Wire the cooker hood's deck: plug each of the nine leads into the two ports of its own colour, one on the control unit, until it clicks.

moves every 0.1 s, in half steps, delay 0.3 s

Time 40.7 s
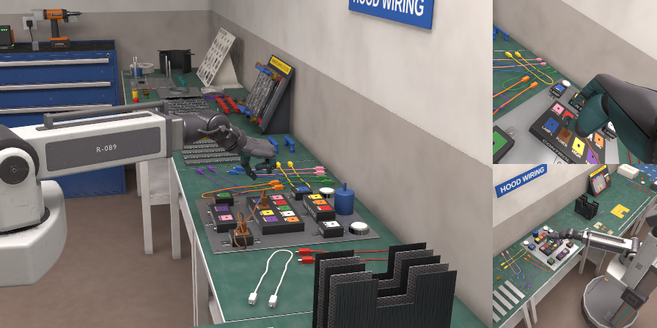C520 R511645637514595527589476538014t524529623i515576623m505538591r491532579l482532571e461603594

Rt494549462i508524479r495580488l481577495
Rt487528479i506507493r499542479
Rt492509493i502496504m501506495
Rt499494507i500461523m500480513r501496504l500503497
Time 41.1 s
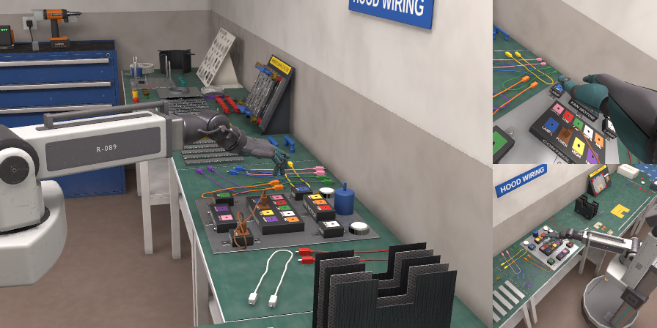C520 R511645637514595527589476538031t568592582i524638595m504637610r483623609l462598598e461603594

Rt497483517i496416512m501430517r502459520l501486511
Rt487473522i493405478m501398486r506411505l509446518
Rt477471518i494434458m501414457r508404467l518420493
Rt480480511m501455453r506437456l518432472
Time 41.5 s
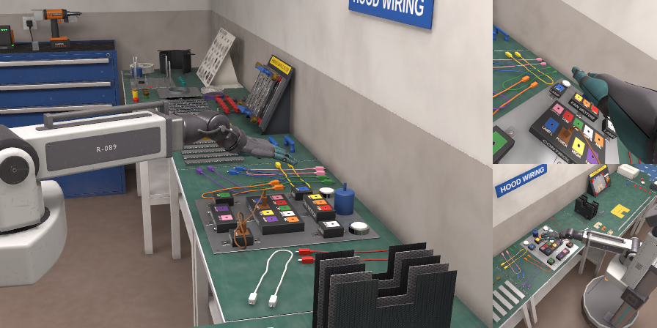C520 R511645637514595527589476538000t559595584i525597617m504616621r484623609l460614587e461603594

Rt489490504r503478466l515465465
Rt497497500i500499495r501495485l507491483
Rt499498500m500500497r500498491l503498493
R500514498r500498495l500499496
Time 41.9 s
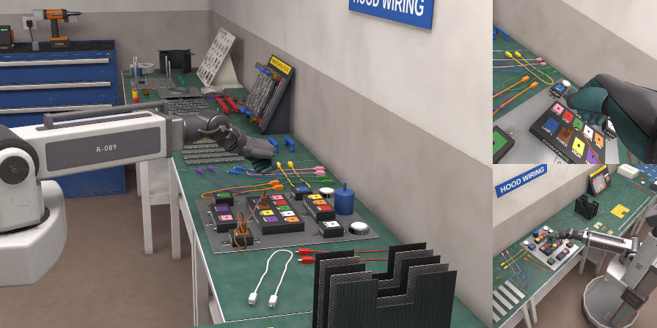C520 R511645637514595527589476538000t536567602i519532576m506529577r492528577l479531574e461603594

R498538496r500499497l501500496
R498560496
R502570496
R502564498
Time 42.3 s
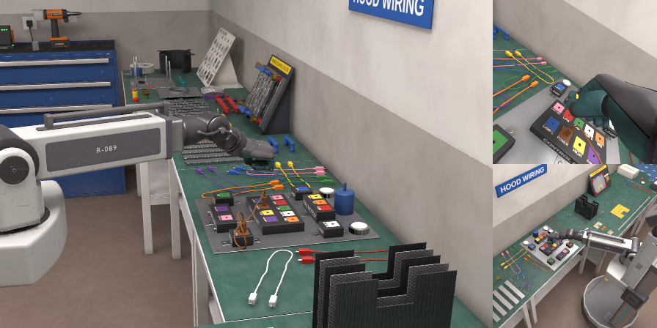C520 R511649637514595527589476538000t536565602i519532574m506529574r492526569l480529566e461606594

R502550498t498500500
R502534498
R500524498
R500518500l501500500
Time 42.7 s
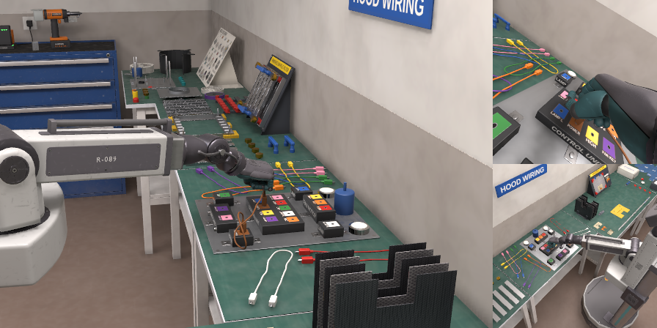C520 R511662636514595527589476538000t536565602i519532574m506529574r492526568l481529565e461617594

R500520500r499501501
R502522500m500499501
R502524500r499501502
R502526500
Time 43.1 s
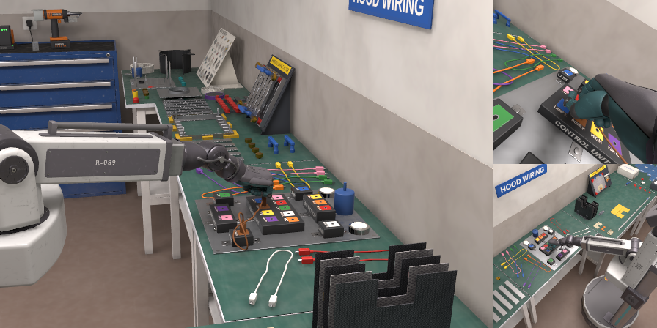C520 R511665636515595527589476538000t536565602i519532574m506529572r492526567l481529564e461619594

R502528500
R502528500m500500504
Rm500500505r500500503
Rm500500506
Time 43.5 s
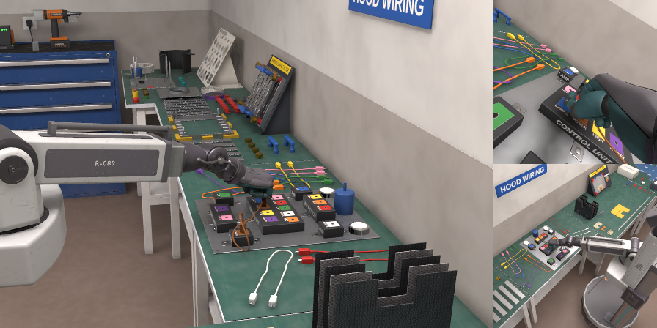C520 R511666637515595526589475538000t536565602i519532574m506529570r491526567l481529564e461620594

Rm499500506
Rm499500507
Rm499500507r500500504
Rm500501507
R502512500
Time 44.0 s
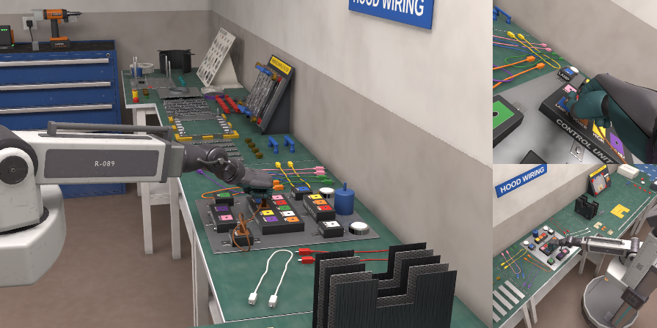C520 R511666636516595525589475538000t536565602i519532574m506529571r492526567l481529564e461621595

R502500500
R502484500
R502466500r499500502
R502450498m500500502r499500501
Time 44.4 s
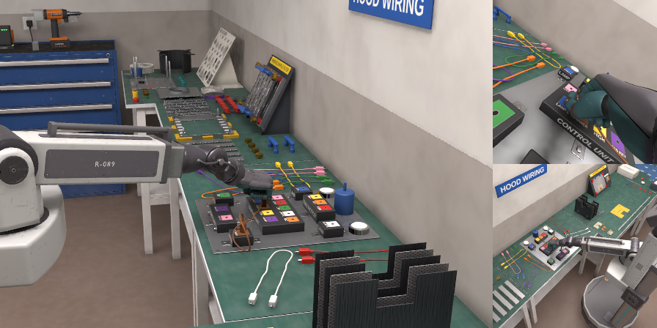C520 R511666636515595526589476538000t536565602i519532574m505529575r492526569l481529564e461621594

R502440498m500500498r499500500
R502440498m500499496r500500498
R502444498m500500495
R502460498r500500498
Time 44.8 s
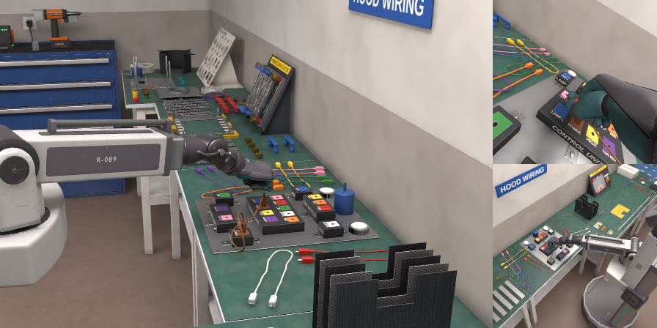C520 R511657636514595527589476538000t536565602i519532574m505529579r491526571l481529564e460613594

R502482498r500500498
R502496500
Rt499500499
R502500498
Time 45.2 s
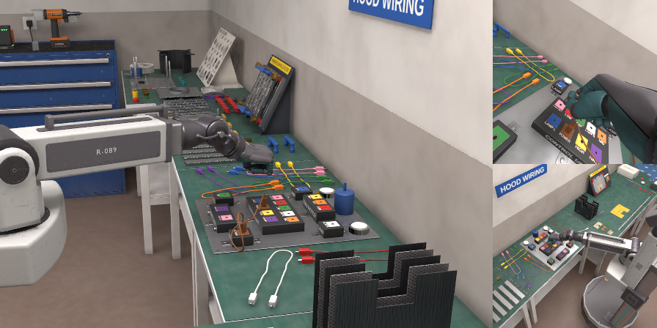C520 R511648636514595527589476538000t536565602i519532574m505529574r491526570l481529564e460606594

Ri500501500
hold
Rt499498501i501500505
Rt500485511i502507525m500501502r500500499
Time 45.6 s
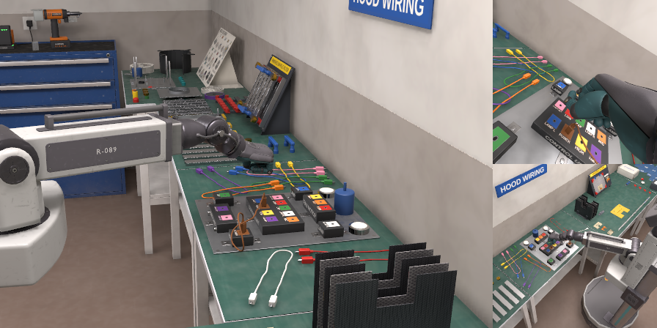C520 R511648636514595527589476538000t536565601i518532574m505529574r492526570l481529564e460606594

Rt496462520i502531544m501501503r500501502l501501502
Rt485440519i499561540m501503508r500502504
Rt483441509i496561519m501506510r500504507l501503505
Rt485459501i495542501m500505508
Rt491481498m500504505l500502504
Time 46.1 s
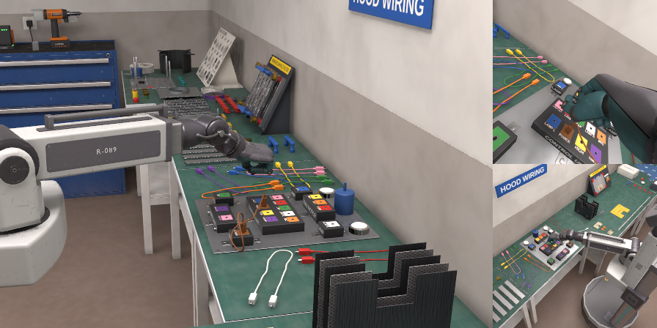C520 R511648637514595527589476538000t534541617i521549611m506530577r492527571l481529565e460606594

Rl501501502
Rr500501501l501501502
hold
hold
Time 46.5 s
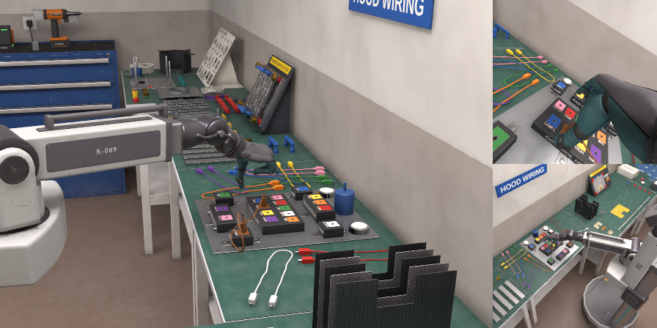C520 R511648637514595527589476538063t516491622i516602619m506536586r492530577l481532569e460606594

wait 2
R504480494t500505500i500497501
R507462484500498500500t500509501i500494502
R514456459494482502500t500511500i500491502
R524458437490462502500t500511500i500490502
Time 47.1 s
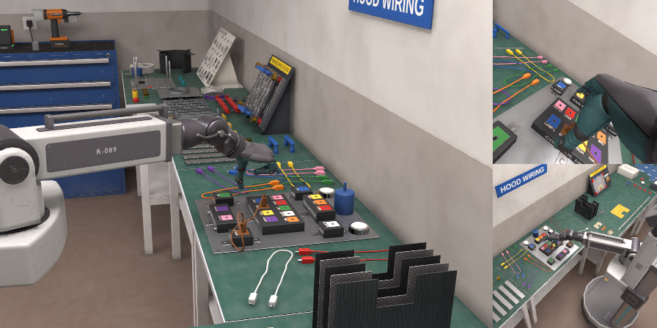C520 R511646636514595527589476538063t515491622i516603619m506536587r492531578l482532571e460605593

R533466417488452502500t500511500i500491502
R534476407486450501500t499511500i499496501
R536488400486450499500t499509500i499495501
R536498398488450498500t500507500i500493501
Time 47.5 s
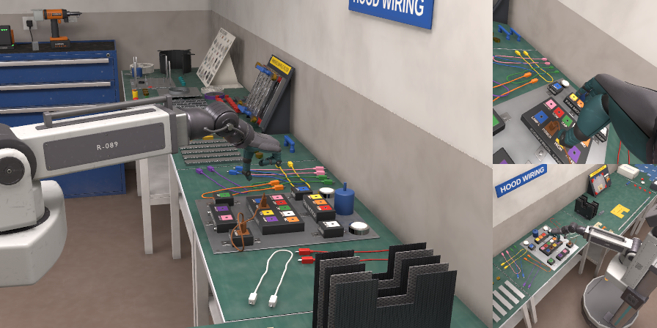C520 R514638626508597524581479554046t515503622i516592621m506536587r492531578l482532571e466598585

R536504398488450498500t500505500i500490501
R536510398486452497500t500504500i500489500
R536518398486454497500t500504500i500490500
R534524401488454494500t500504500i500492500
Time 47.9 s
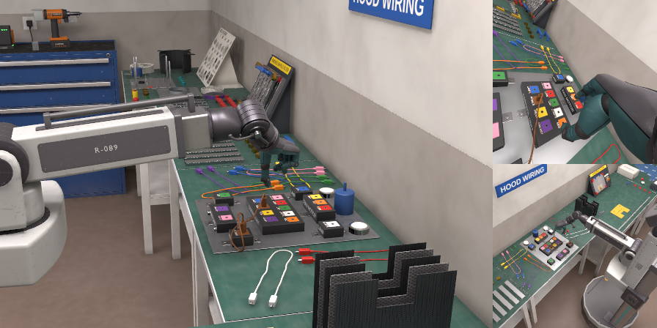C520 R522636603501599516552486584030t515515622i515583623m506536587r492531578l482532571e486593562

R534530403488454492500t501506500i500495500
R534538405488456490500t501506500i500495500
R532548409488456490500t500499500
R531554419488454490500t500505498i501488498m500499499r500499498l500500499
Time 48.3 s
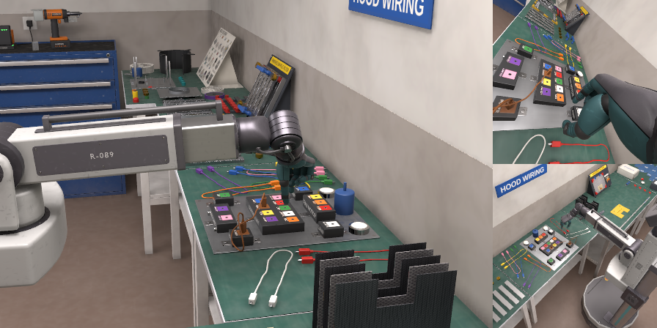C520 R529641581503600508520491598019t515520622i515572623m506536587r492531578l482532571e501594546

R528558437490458494500t500501500i500499500m499500500r499500500l500501500
R524558457492468496500t500501500i500501500m500500501l500500501
R517554477496482498500t501509498i501493499m500499498r500500498l501500499
R512544492498492498500t500502500i500503500m501500500r500500499l501500501
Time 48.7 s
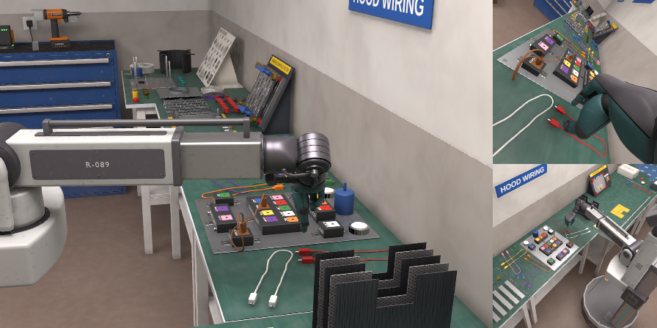C520 R536651564508600503487498599010t515525621i516563622m506536586r492531578l482532570e514601535

R510534500
R508524504m500501501r500500501l500500501
R504514502
hold
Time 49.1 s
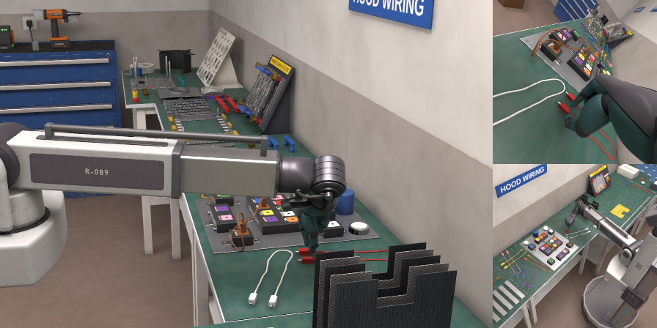C520 R538661561509600502478500598009t516527621i516567623m507536586r491531578l482532570e519609534

R500500500
hold
hold
hold
hold
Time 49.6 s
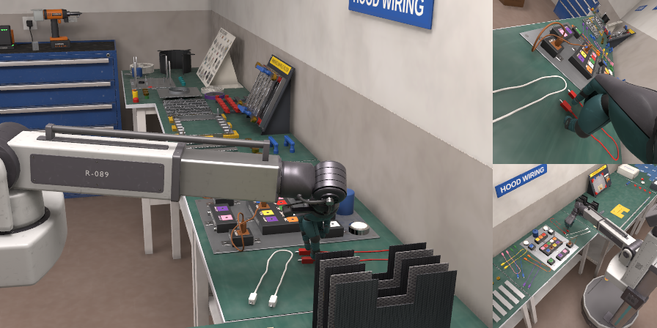C520 R539663562509600502478500598012t515526622i515569623m506537587r491531579l482532570e519611534

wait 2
R498512508500514500500t500501500i500497500r500500499
R497522518500528502500t500506499i500492499m500499498r500499498l501500499
R497526518500526502500t500501500i500499500m499500500r500500499l501500500
R500524512500516500500t500500501m500500501
R502520508
R502514504
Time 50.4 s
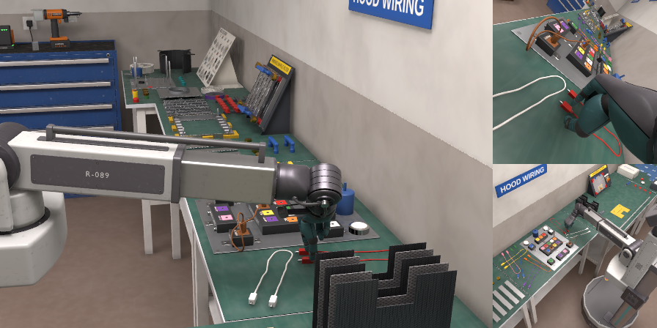C520 R538666564508600501490500600006t515529621i515564622m506536586r491531578l482532570e515614536

R502512502
R504510502
hold
R502508500t499501499
